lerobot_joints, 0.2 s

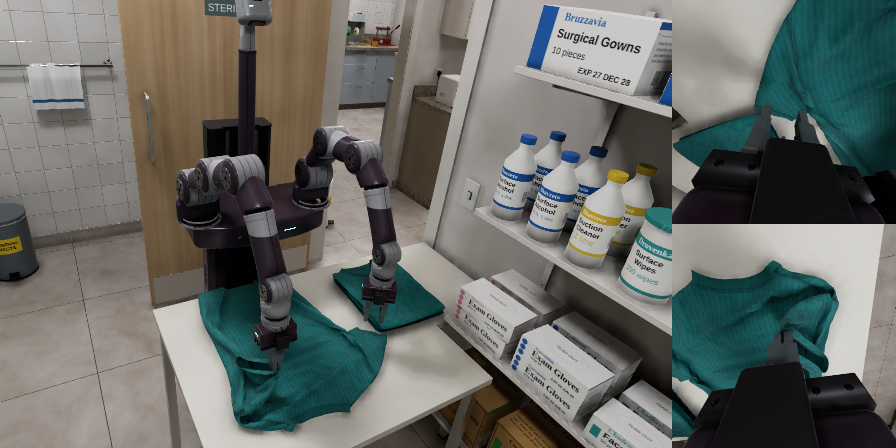R joints -7 56 0 94 -2 25 8, 530 -134 932, 10 0 -100, 1 -100 1, 2. L joints 3 33 40 78 1 30 -36, 472 206 927, -1 -1 -100, -53 -85 1, 36. Torso joints 799. Base. Camera 1294 -498 1815, -73 48 -48, 49 86 10
{"right_j1.pos": -7.1, "right_j2.pos": 56.1, "right_j3.pos": -0.5, "right_j4.pos": 94.0, "right_j5.pos": -2.2, "right_j6.pos": 24.8, "right_j7.pos": 8.2, "right_grip.pos": 2, "left_j1.pos": 2.7, "left_j2.pos": 32.6, "left_j3.pos": 40.1, "left_j4.pos": 77.6, "left_j5.pos": 1.4, "left_j6.pos": 30.1, "left_j7.pos": -35.6, "left_grip.pos": 38, "t1.pos": 798.7, "forward.pos": 0.0, "left.pos": 0.0, "turn_left.pos": 0.0}

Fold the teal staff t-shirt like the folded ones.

{"right_j1.pos": -10.3, "right_j2.pos": 57.8, "right_j3.pos": 0.0, "right_j4.pos": 92.5, "right_j5.pos": -2.6, "right_j6.pos": 23.6, "right_j7.pos": 9.4, "right_grip.pos": 0, "left_j1.pos": 5.5, "left_j2.pos": 33.2, "left_j3.pos": 40.5, "left_j4.pos": 77.4, "left_j5.pos": 0.4, "left_j6.pos": 29.1, "left_j7.pos": -40.8, "left_grip.pos": 38, "t1.pos": 798.7, "forward.pos": -0.1, "left.pos": 0.0, "turn_left.pos": 0.0}
